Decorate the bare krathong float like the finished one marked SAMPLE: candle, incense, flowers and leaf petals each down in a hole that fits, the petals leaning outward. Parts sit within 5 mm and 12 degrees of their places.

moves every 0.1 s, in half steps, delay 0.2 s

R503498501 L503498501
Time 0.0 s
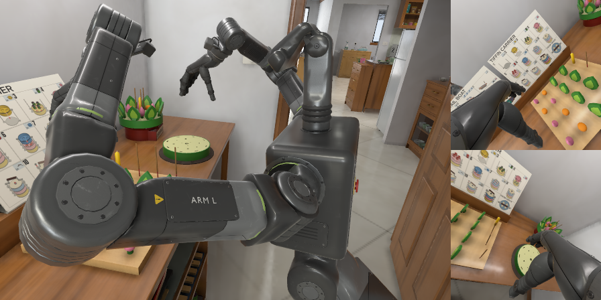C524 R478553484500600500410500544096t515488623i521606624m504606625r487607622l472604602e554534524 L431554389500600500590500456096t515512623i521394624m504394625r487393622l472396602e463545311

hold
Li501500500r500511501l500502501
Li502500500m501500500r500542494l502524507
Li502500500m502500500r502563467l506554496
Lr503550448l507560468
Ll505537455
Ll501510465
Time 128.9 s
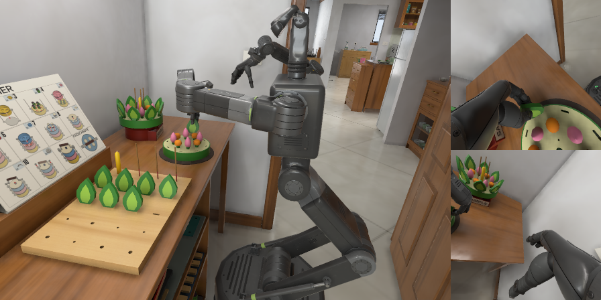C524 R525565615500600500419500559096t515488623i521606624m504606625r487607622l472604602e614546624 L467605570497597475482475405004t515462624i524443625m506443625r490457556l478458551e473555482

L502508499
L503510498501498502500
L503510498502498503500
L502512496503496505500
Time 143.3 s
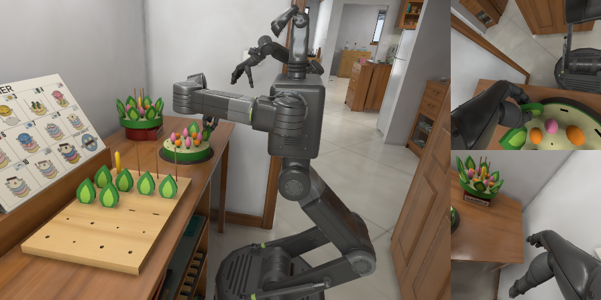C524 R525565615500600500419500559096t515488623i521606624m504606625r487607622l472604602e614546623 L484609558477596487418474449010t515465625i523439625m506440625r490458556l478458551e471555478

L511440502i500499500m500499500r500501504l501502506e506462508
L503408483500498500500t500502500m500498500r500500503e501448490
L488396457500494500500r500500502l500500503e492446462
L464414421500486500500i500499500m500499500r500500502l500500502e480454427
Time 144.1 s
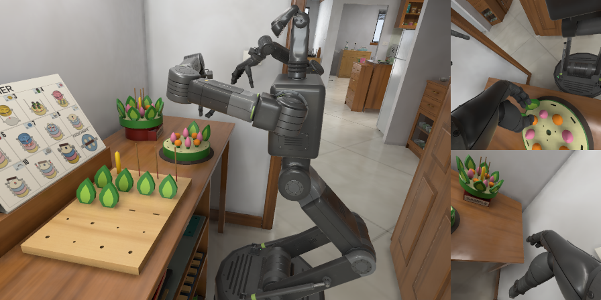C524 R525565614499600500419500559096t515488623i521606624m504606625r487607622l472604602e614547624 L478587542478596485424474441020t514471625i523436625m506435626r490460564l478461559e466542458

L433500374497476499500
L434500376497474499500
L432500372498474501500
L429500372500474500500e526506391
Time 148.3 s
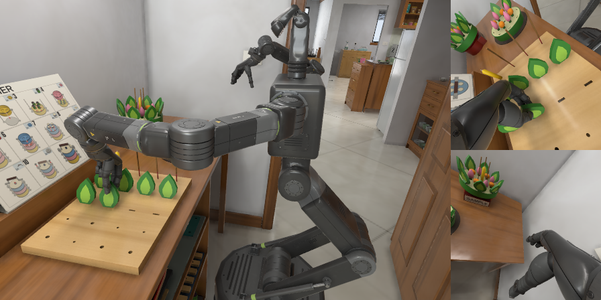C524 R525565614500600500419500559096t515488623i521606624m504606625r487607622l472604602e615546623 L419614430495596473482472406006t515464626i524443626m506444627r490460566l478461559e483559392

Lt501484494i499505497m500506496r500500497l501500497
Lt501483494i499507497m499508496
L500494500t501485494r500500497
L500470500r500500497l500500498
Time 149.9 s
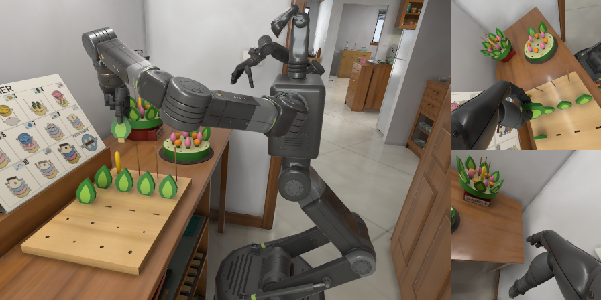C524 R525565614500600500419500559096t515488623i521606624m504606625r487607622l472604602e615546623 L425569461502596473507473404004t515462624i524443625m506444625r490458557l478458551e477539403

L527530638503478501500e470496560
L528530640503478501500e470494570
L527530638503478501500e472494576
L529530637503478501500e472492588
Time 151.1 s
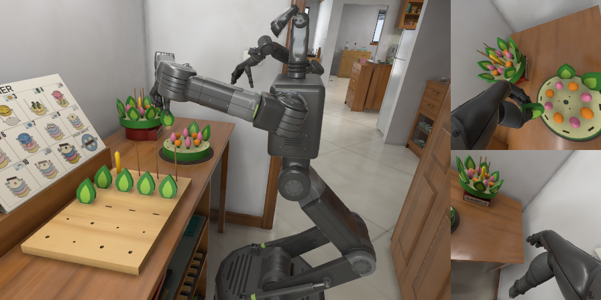C524 R525565615500600500419500559096t515488623i521606624m504606625r487607622l472604602e614546623 L443588545514597478548474416004t515462624i524443625m506444625r490458556l478458551e467538459

L521564597503490501500e521560601
L512564557e513556563
L503550522e506540527
L498526501e500522507
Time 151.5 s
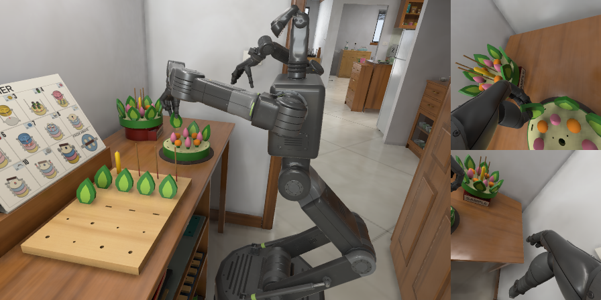C524 R525566615500600500419500559096t515488623i521606624m504606625r487607622l472604602e614547624 L447601566516597480554474420004t515462624i524443625m506444625r490457556l478458551e472546479

L501510497
hold
hold
hold
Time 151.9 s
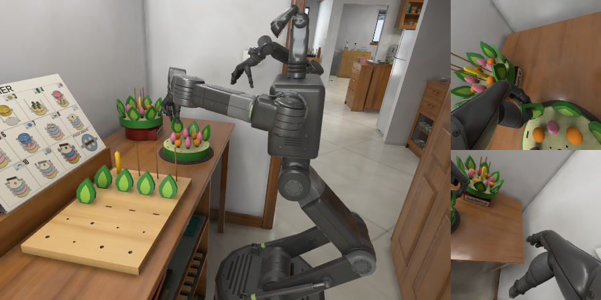C524 R525565614500600500419500559096t515488623i521606624m504606625r487607622l472604602e614547624 L447604566515597480554475420004t515462624i524443625m506444625r490457556l478458551e472549479

hold
hold
L501496494
hold
hold
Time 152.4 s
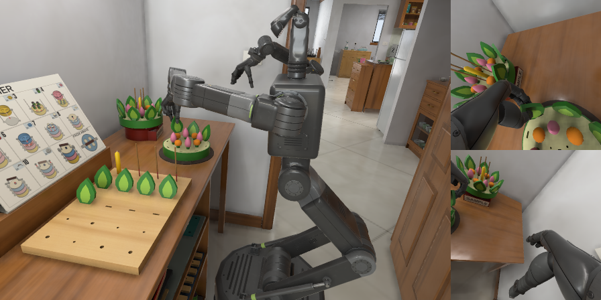C524 R525565615500600500419500559096t515488623i521606624m504606625r487607622l472604602e614547624 L447603566515597480554475420004t515462624i524443625m506444625r490457556l478458551e472549479

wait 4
L499500496
L499504496
L499508496
L499508496
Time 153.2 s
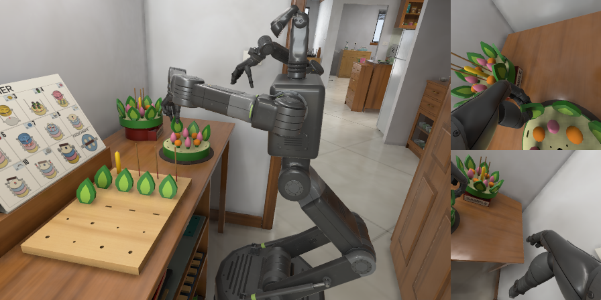C524 R525565615500600500419500559096t515488623i521606624m504606625r487607622l472604602e614547624 L447604566515597480554475420004t515462624i524443625m506444625r490457556l478458551e471549479

L498506497
L501504497
L502506499
L502508499
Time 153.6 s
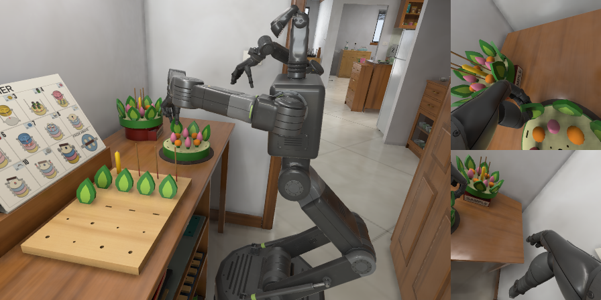C524 R525565615500600500419500559096t515488623i521606624m504606625r487607622l472604602e614547624 L447605565515597480554475420004t515462624i524443625m506444625r490457556l478458551e471550478

L501510497
L501510497501502502500
L503510498
L503510498499504503500
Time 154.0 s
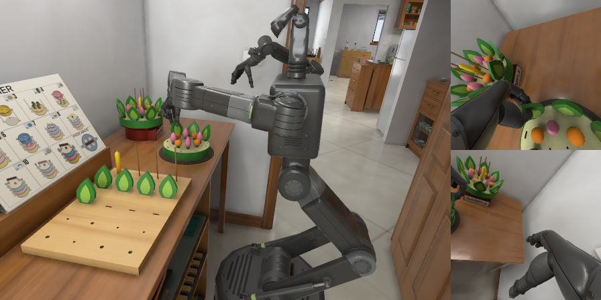C524 R525565615500600500419500559096t515488623i521606624m504606625r487607622l472604602e614547624 L447608566514597480554476419004t515462624i524443625m506444625r490457556l478458551e471551478

L503508498e501512502
L502504499501502502500
hold
hold
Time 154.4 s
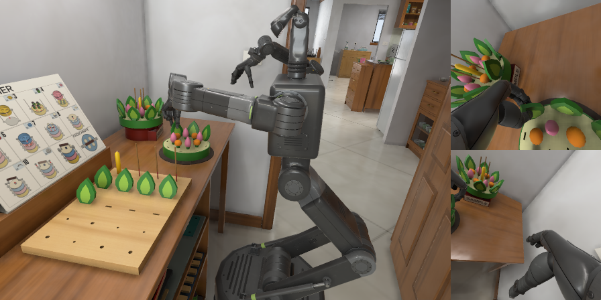C524 R525565615500600500419500559096t515488623i521606624m504606625r487607622l472604602e614547624 L447609566513597480553476419004t515462624i524443625m506444625r490457556l478458551e471553478

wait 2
L501498497t501488496m500506497
Lt501495499i499503499m500503499
Lt500501500i500499500m500499500
hold
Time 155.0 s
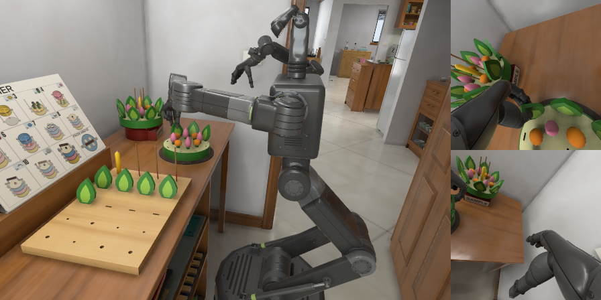C524 R525565615500600500419500559096t515488623i521606624m504606625r487607622l472604602e614547624 L447609566513597480553476419004t515463625i524443625m506444625r490457556l478458551e471553478

L501498497t500501500i500498500m500498500
Lt500502500i500498500m500498500
Lt500505500i500495500m500495500r500500501
L499492498r500501502l500501501
L497468502i500498500r500502506l501502505
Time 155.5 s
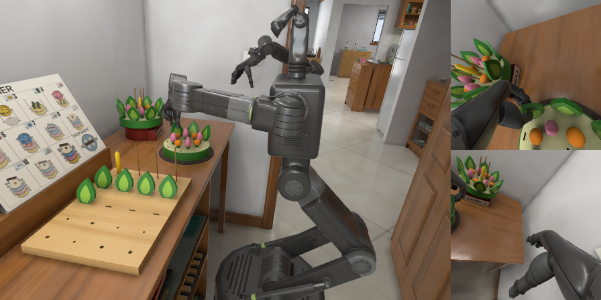C524 R525565615500600500419500559096t515488623i521606624m504606625r487607622l472604602e614547624 L447609566513597480553476419011t515466625i524440625m506440626r490457556l478458551e471553478

L491442501i500499500r500501504l500502504
L480426470500504500500t500502500i500498500m500498500r500501506l500500504
L468426430500508500500r500501505l500501504
L459448391500514500500i500499500l501501504e470476405
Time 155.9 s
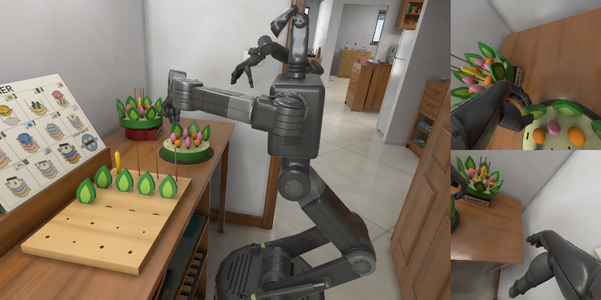C524 R525565615500600500419500559096t515488623i521606624m504606625r487607622l472604602e614547624 L446602566513597480553476418017t515469625i524437625m506437626r490459561l478460555e471549477

L456476373499520498500r500500502e473490391
L457496366499522498500
L455500364497524499500
L455504364497526499500
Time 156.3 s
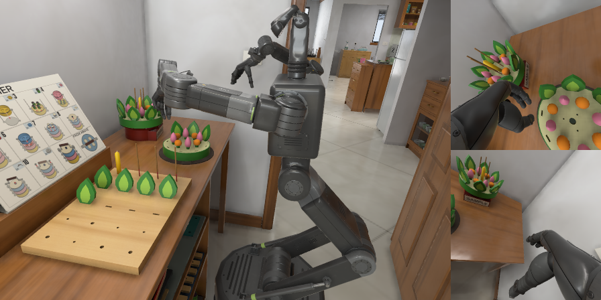C524 R525565614500600500419500558096t515488623i521606624m504606625r487607622l472604602e614546624 L437594541510597479542476412020t515471625i524436625m506435626r490460566l479461559e465547456

L457504366498526497500e501514401
L455504364499526498500
L457502366497524499500
L455502364497526499500
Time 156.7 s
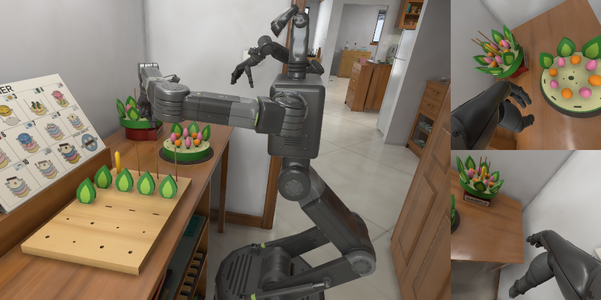C524 R525565615500600500419500559096t515488623i521606624m504606625r487607622l472604602e614547623 L428595518507597476528475407020t515471625i524436625m506435626r490460566l479461559e465550435

L455502364497526499500e517510431
L455504364497526499500e518506437
L455504364497524499500e516504448
L455504364497526499500e514506460
